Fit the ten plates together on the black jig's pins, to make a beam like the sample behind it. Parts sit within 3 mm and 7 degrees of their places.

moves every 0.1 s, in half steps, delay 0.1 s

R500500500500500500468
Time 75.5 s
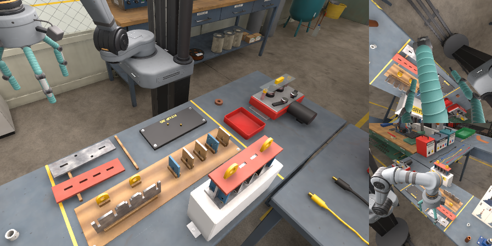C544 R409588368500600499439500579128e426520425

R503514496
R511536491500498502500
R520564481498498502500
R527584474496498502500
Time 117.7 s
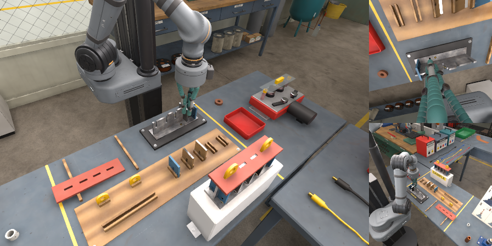C544 R510626395500600500462500407008e460523408

R500510500
R500510500
R500510500
R500508500
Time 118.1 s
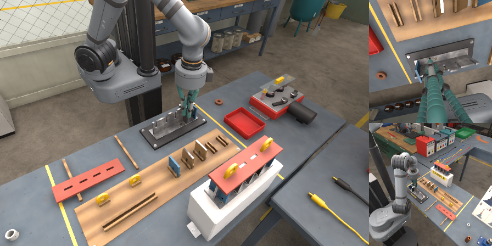C544 R510629395500600500462500407008e461524407

hold
hold
R502500500
hold
hold
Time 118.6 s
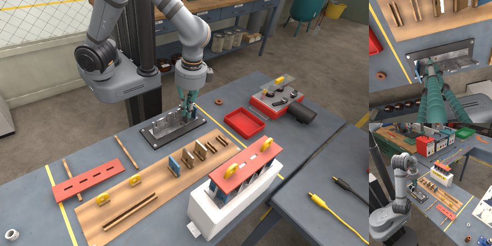C544 R510629395500600500462500407008e461524407

R500500500
hold
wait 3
R500500500500500500510
R500500500500500500508
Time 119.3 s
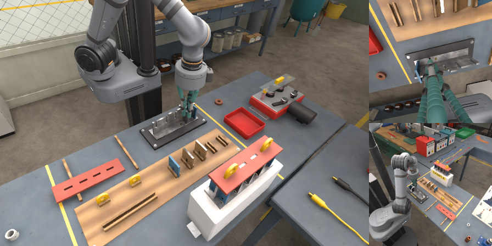C544 R510629395500600500462500407008e461524407

hold
hold
hold
R500488500
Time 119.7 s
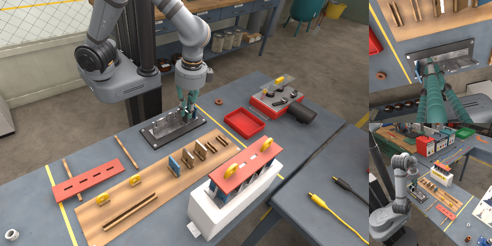C544 R510629395500600500462500407016e461524407

R500474500
R501462494
R504456485500500502510
R514470464
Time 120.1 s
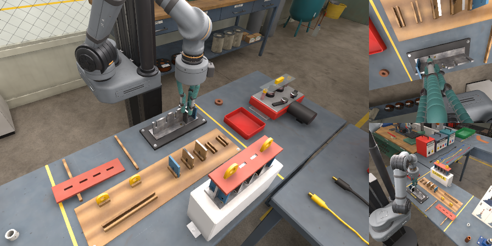C544 R510622394500600500462500407016e459523408

R525492438
R532508417500500500500
R537512407
R536512403
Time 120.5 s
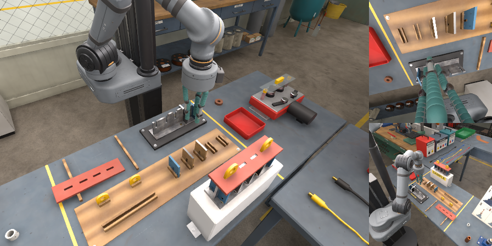C544 R517621377499600501462501407026e467528400

R536514403498498498500
R533514413
R527512430
R518510453
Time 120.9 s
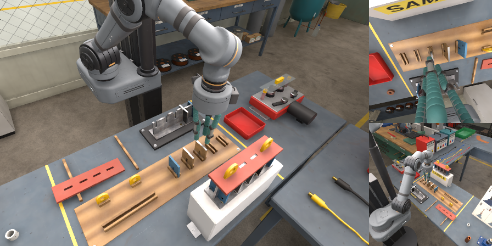C544 R524624358499600501463501407026e476538389

R511508474
R505504489
hold
hold
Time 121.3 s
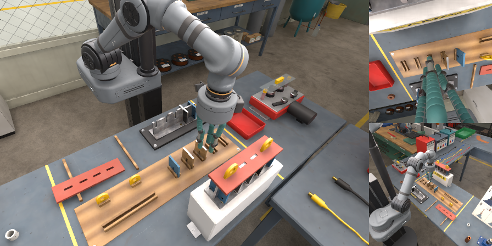C544 R525625354500600500463500407026e478540387

R500500500
hold
hold
R500512500
R500524500500502500500
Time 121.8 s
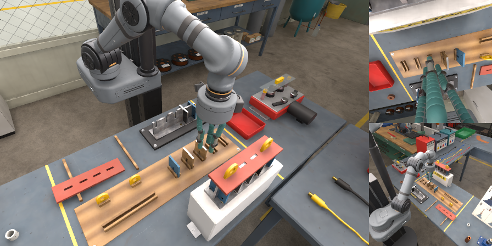C544 R525625354500600500463500407026e477540387

R500530500
R500530500
R500522500
R500514500
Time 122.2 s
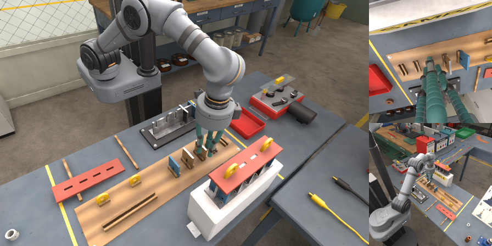C544 R525632354500600500462500407026e478542386

hold
hold
hold
R500500500500500500474
hold
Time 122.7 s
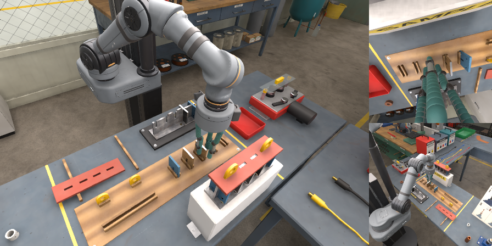C544 R525633354500600500462500407026e478542386

hold
hold
hold
hold
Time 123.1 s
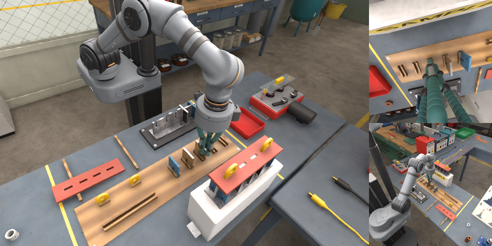C544 R525633354500600500462500407009e478542386

hold
hold
hold
hold
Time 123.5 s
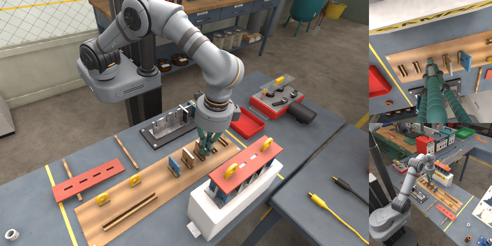C544 R525633354500600500462500407008e478542386

R500484500
R498466500
R497448506
R490440515
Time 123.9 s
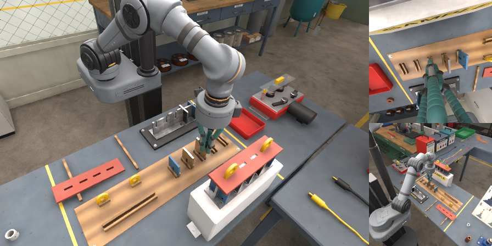C544 R525628354500600500462500407008e478541386

R476446537
R459456562
R449460575
R444460582
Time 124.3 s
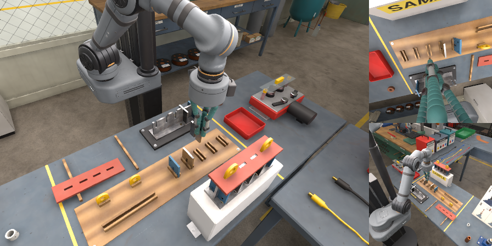C544 R519617364501600499462499407008e470532393

R444462584
R444468584
R451486573
R461502557
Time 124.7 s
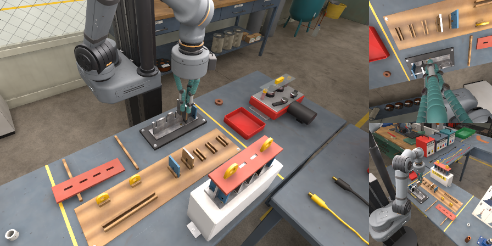C544 R507609382501600499462499407008e455522404

R476510535
R490512517
R497508504
hold
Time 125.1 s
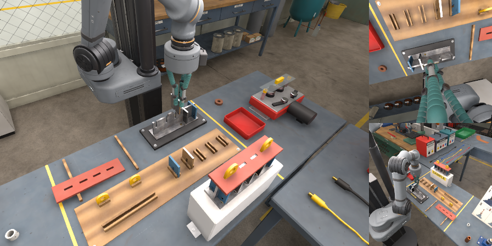C544 R502611389500600500462500407008e449519408

R500500500
hold
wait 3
R500502500
R500506500500498500500
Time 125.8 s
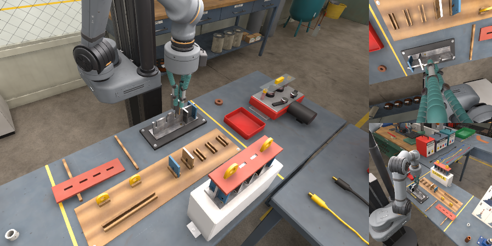C544 R502612388500600500462500407008e449520408

R500510500
R500510500
R500510500
R500510500
